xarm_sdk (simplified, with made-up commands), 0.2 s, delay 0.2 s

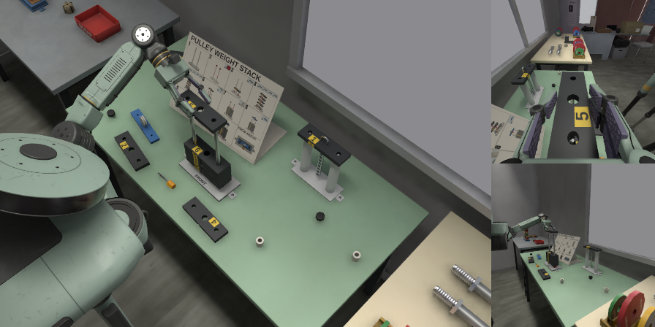R 629 189 353, -1 -91 -42, -100 0 2, 54. Base. Camera 84 -603 1418, 39 42 -82, 73 -69 -1
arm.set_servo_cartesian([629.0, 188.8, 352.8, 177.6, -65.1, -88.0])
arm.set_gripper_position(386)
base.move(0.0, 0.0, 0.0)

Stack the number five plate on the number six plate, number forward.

arm.set_servo_cartesian([629.0, 186.7, 330.1, 177.6, -65.5, -88.0])
arm.set_gripper_position(318)
base.move(0.0, -0.1, 0.0)
